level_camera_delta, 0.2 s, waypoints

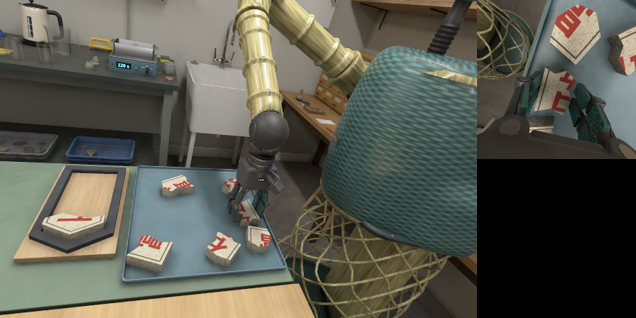R 113 451 537, -1 100 0, -93 -1 -36, 60. Camera 1306, 10 49 87, 98 -21 0

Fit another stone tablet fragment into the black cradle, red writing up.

R500500500500500500483
